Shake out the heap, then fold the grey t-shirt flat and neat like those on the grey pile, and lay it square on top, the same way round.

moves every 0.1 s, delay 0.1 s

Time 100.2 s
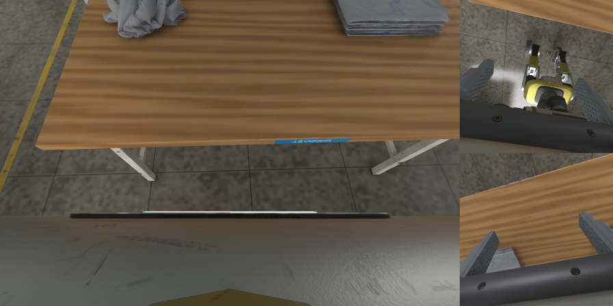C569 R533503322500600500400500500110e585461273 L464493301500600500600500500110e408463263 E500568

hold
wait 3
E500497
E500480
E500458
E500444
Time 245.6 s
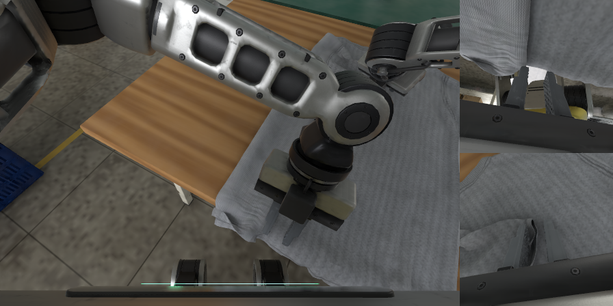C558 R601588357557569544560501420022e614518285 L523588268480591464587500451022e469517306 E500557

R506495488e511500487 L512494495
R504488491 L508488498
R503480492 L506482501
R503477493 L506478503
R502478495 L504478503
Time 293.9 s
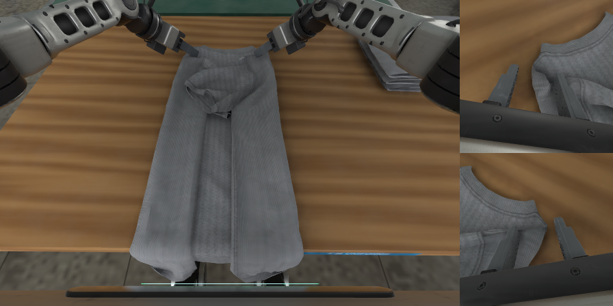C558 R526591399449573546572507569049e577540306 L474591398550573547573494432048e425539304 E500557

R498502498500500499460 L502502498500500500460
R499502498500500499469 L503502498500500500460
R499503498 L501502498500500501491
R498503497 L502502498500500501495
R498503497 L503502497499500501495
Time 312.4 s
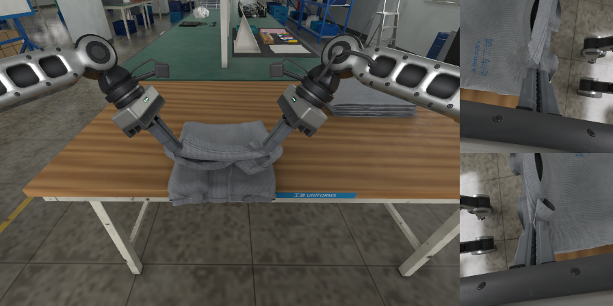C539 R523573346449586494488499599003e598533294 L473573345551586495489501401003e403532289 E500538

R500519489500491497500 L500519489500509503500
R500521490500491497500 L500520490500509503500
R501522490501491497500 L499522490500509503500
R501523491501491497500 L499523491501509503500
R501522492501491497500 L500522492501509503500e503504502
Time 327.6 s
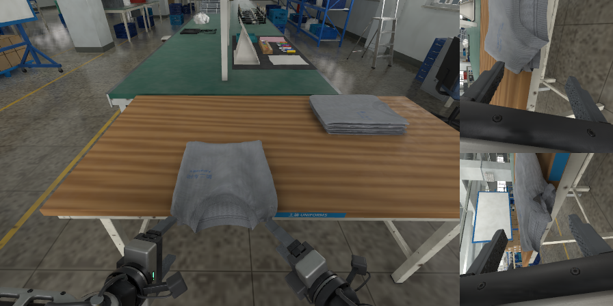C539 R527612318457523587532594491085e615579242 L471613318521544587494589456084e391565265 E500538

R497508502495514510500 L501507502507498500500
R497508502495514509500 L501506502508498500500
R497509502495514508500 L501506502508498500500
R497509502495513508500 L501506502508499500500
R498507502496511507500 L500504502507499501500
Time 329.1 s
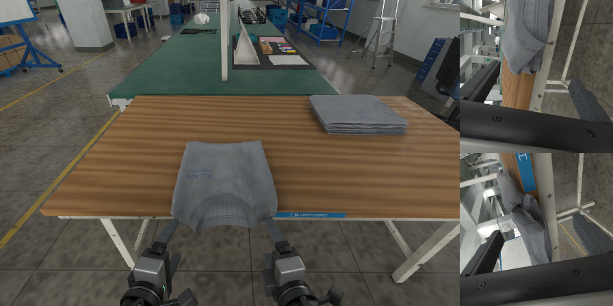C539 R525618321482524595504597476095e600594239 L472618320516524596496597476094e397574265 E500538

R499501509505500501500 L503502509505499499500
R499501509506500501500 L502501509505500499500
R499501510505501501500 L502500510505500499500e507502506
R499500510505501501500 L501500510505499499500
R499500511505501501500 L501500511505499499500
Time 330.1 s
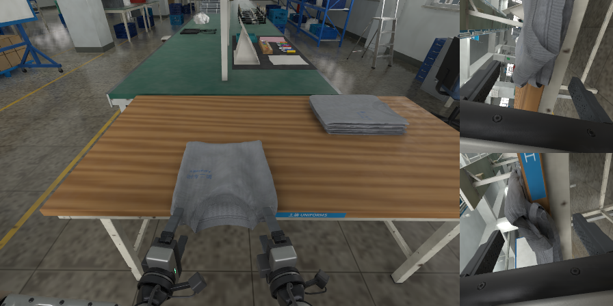C539 R524618333484509598501600491095e594596243 L473618332514509599499600491094e403577269 E500538

R500500515 L500500515
R500500515501500500500 L500500515501500500500
R500500513501500500500 L500500513
R500500509 L500500509501500500500
R501499505 L500500505
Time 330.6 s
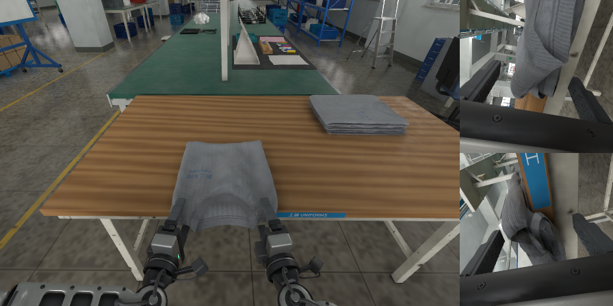C539 R524618340485507599501600493095e591597247 L473618339513507599499600493094e405577271 E500538

hold
R500500500501500500500
hold
hold
R500501497499501500478 L500499497500499500478
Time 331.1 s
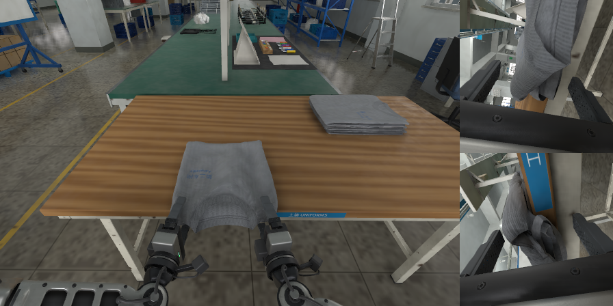C539 R524618340485507599501600493095e591597247 L473619340513507599499600493094e405577271 E500538

R500501494 L500499494
L500500495
Le500498502
hold
hold
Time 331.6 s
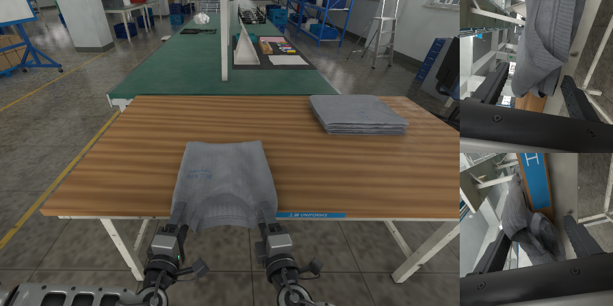C539 R524619339485508599501600493073e591597246 L473618338513507599499600493072e405577271 E500538

hold
hold
R500499500500500500460 L500499500500500500460
R500498500500500500460 L500499500500500501460
R500498500500500500460 L500498500500500501460
R500498500500500500490 L500498500500500500490
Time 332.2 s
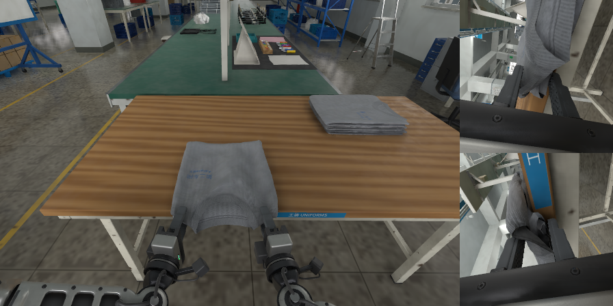C539 R524618339485507599501600493033e591597246 L473618338513507599499600493027e405577271 E500538

R500498500501500500490 L500498501500500500490
R500498500501500500490 L500498501500500500490
R500498500500500500490 L500498500500501500491
R500498500500500500494 L500498500500501500492
R501499500500500500494
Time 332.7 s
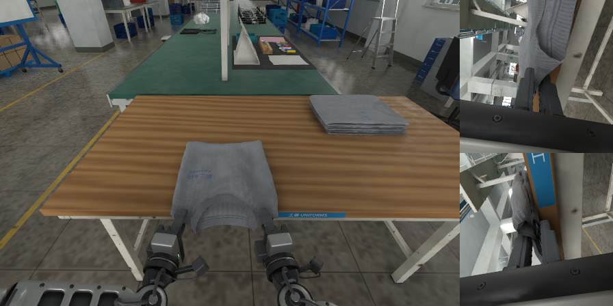C539 R524617339485507599501600493008e591597246 L473617338514507599499600493009e405576271 E500538

R500499500
R500499500
hold
hold
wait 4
R500495501499500499500 L500494501499500500500
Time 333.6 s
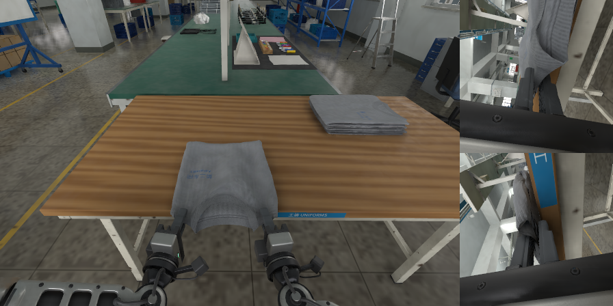C539 R524617339485507599501600493009e592597246 L473617338514507599499600493009e405576271 E500538

R500489501498500499500 L500488501498500500500
R500481502497500499500 L500481502497500500500
R500477503496500499500 L500477503496499500500
R500475504496500500500 L499475504496499501500
R500475504495500500500 L500475504496500501500e492484506
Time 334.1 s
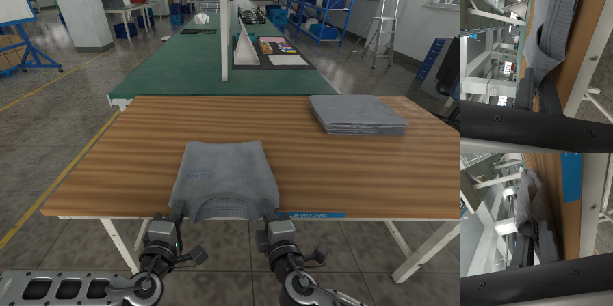C539 R524607340485513598502599487009e594595248 L473607339513513598498599487009e401572272 E500538

R500474505495500499500 L500475505495500500500
R501475506496500499500 L500474506495500500500
R500475506496500499500 L500475506496500501500
R500475507496500499500 L500475507496500501500
R500475508496500499500 L500475508496500500500
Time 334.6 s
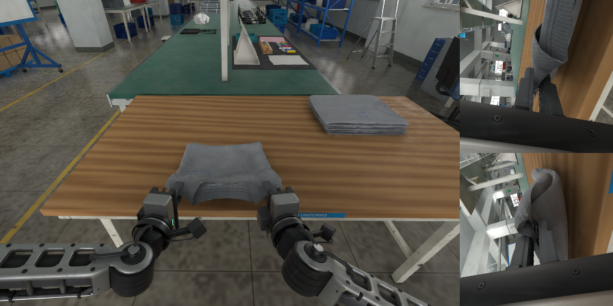C539 R524594343486522597504598478009e595592256 L473593342513522597497598478009e398563275 E500538

R500476508496500500500 L500476508496500500500
R499476508495500500500 L500477508496500501500e498483508
R500477510495501499500 L499476510496500501500
R500476511496500499500 L500476511496500501500
R500477512496500499500e497488522 L500477512495500500500
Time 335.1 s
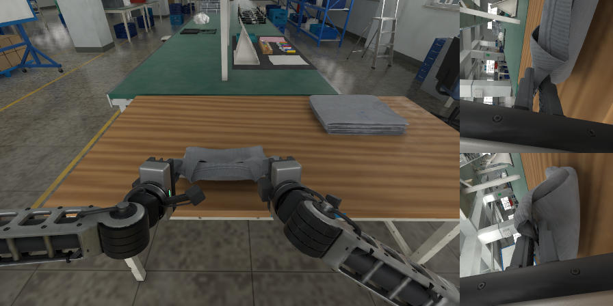C539 R524581348486530594505595470009e594587266 L473581347512529595496596471009e396555279 E500538

R500477512496500500500e496487523 L500477512495500500500
R500478513496500500500 L499477513496500501500
R500478513496500499500 L500478513496500501500
R500477513496500499500 L500478513496500500500
R500478513496500499500 L500478513496500500500
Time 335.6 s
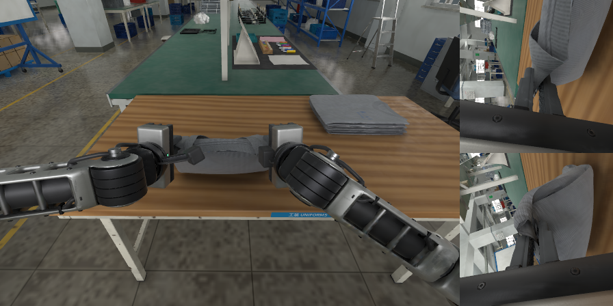C539 R524568355486537592506593463009e591580277 L473568354512537592495593463009e397546282 E500538

R500479514496500499500 L500478514496499501500
R500479515496500499500 L500478515496500501500e505481508
R500479515495500500500 L500479515496500500500
R500479515495500500500 L500479515496500500500
R500479515496500499500 L500479515496500501500
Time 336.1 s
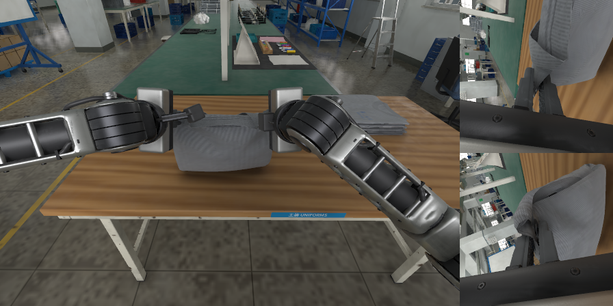C539 R524557363487545588507589455009e586572287 L473557362512545589494590456009e400538286 E500538

R500479515496500499500 L499479515496500501500
R500478513496500500500 L500478514496500500500
R500477513496500500500 L500478513496500500500
R500477513496500499500 L500477512496500501500
R500477513496500499500 L499476513496500501500
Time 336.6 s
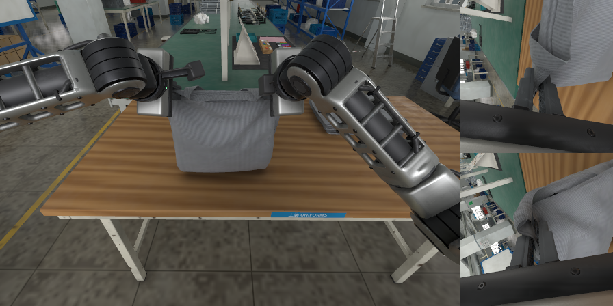C539 R524547369487551585508586449009e582564294 L473547369511551585493586450009e403532289 E500538

R500477512496500499500 L500476513496500500500
R500476511496500500500 L500476511496500500500
R500476509497500500500 L500476509496500501500
R500475506497501499500 L499476506497500501500
R500475502497500499500 L500475502498500500500
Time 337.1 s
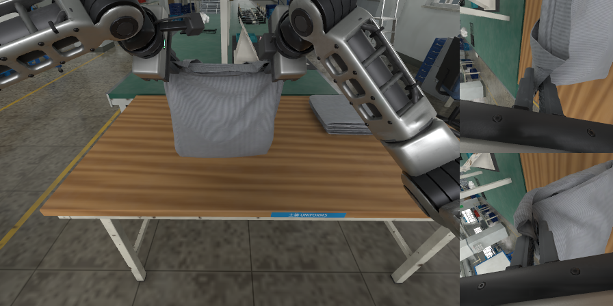C539 R524534375488557581509582444009e576552300 L473534375511557581492582443009e408524293 E500538

R500473497497500500500 L500474497498499500500e505483500
R500473493 L501472493498499500500
R500474490498500499500 L500473490498500501500
R500476488 L499476488
R500480487499500500500 L500480487499500500500
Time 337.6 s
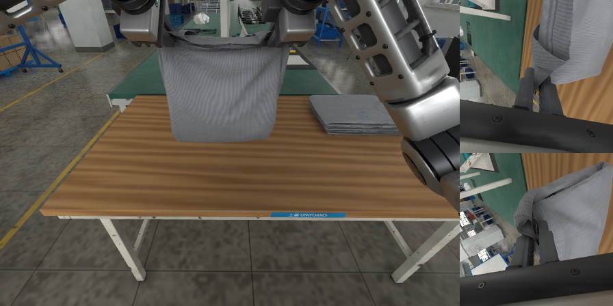C539 R524519372489561578510579440009e572539303 L472519371510561579492580440009e411515293 E500538

R500484485 L500484485
R500486481 L500486481
R500487478 L500487478
R500489475e507491499 L500489475
R501491473e514484498 L500491473
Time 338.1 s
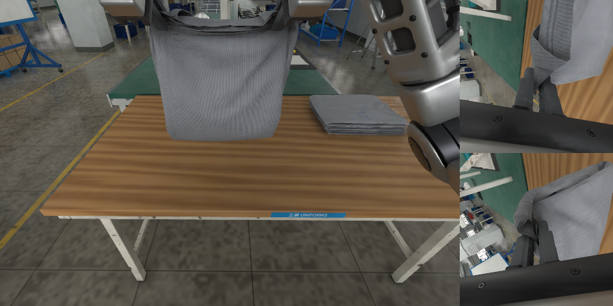C539 R524512361488561578509579440009e573534303 L473512361510561579492579439009e409511290 E500538

R501494476e515486497 L500494476
R500497482e511487497 L500497482
R499500491e507492498 L500500491
R500500497
L500499500
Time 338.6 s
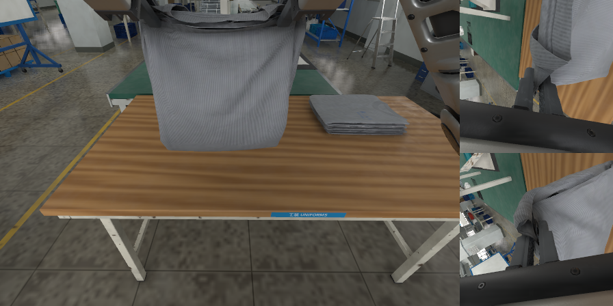C539 R524510353489561578509579440009e578529302 L473510353510561579492579439009e407510288 E500538

hold
hold
hold
hold
hold
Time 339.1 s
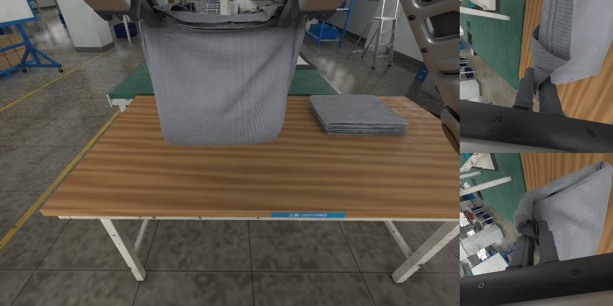C539 R524510353488561578509579439009e578530302 L473510353510561578492579439009e407510288 E500538

hold
hold
hold
hold
hold
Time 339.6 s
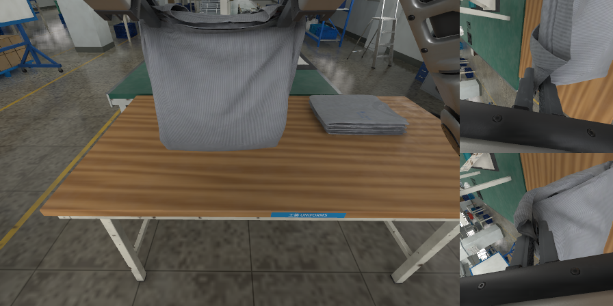C539 R524510353488561578509579439009e578530302 L473510353510561578492579439009e407510288 E500538

hold
hold
hold
hold
hold
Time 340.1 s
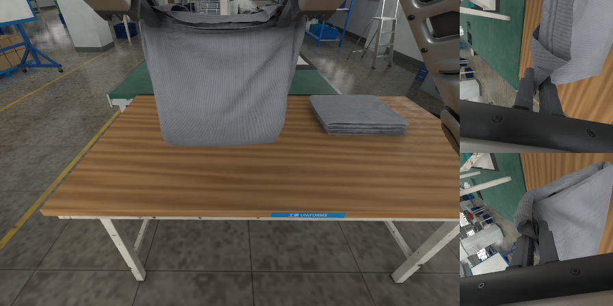C539 R524510353488561578509579439009e578530302 L473510353510561578492579439009e407510288 E500538

hold
hold
hold
hold
hold
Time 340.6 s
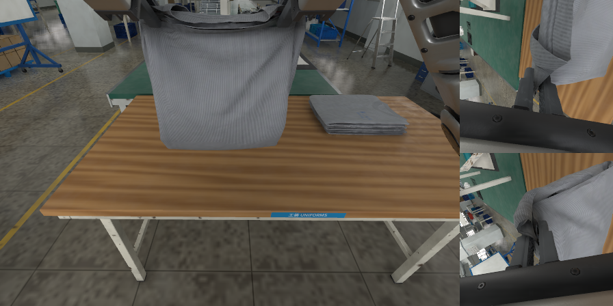C539 R524510353488561578509579439009e578530302 L473510353510561578492579439009e407510288 E500538

B500500499
B500500495
B501500489
B502500481
B502500474
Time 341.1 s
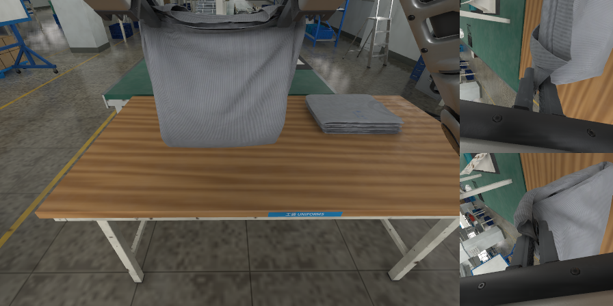C539 R524510353488561578509579439009e579530302 L473510353510561578492579439009e407510288 E500538

R501500500 L501500500 B502500468
B503500462
R501500500 L501500500 B504500455
L501500501 B504500449
R501500500 B504500444
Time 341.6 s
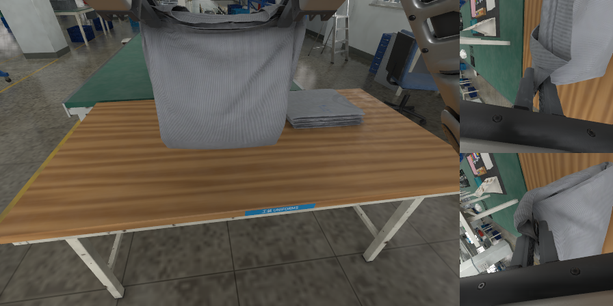C539 R524510353488561578509579439009e579530302 L473510353510561578492579439009e407510288 E500538

B505499439
B505499434
R501500500 L501500500 B506500429
R501500499500501500500 B506500426
B506500423
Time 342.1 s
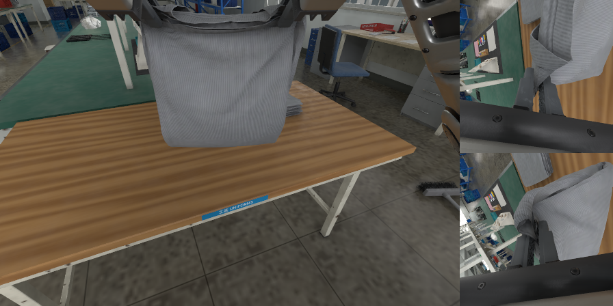C539 R524510353489561578509579439009e579530302 L473510353510561578492579439009e407510289 E500538

B506499420
R501499500 B506499417
L501500500500501500500 B507499416
B507500415
B507500414
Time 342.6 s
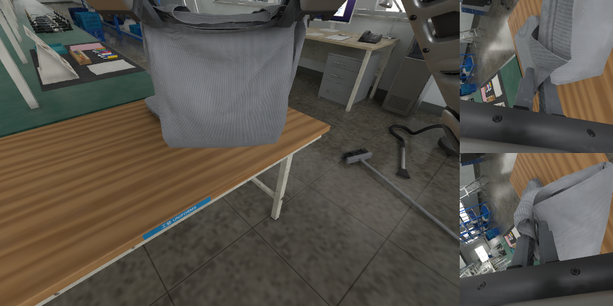C539 R525510353489561578509579439009e576530304 L473510353511561578492579439009e405510285 E500538

B506500414
B506499415
B507499417
B507499418
B506500420
